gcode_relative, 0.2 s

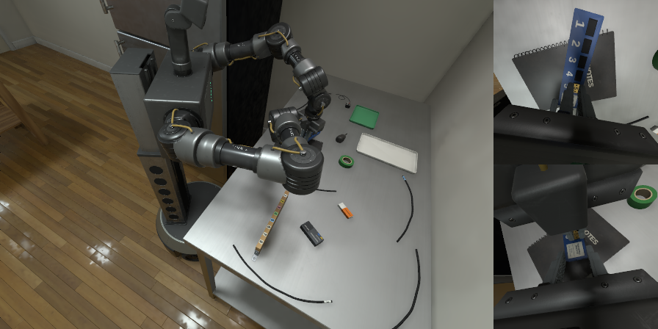R 511 -56 961, 53 46 -71, 65 -76 0, 39. L 548 -33 966, 0 0 -100, 65 -76 0, 9. Base. Camera 243 -776 1639, 5 65 -76, 100 -1 6

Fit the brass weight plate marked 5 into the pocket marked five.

T1 G91 G1 X0.0 Y0.0 Z0.0 A0.0 B0.0 C0.0 S29.4
T2 G91 G1 X0.1 Y0.8 Z-0.4 A0.1 B-0.5 C0.0 S20.3
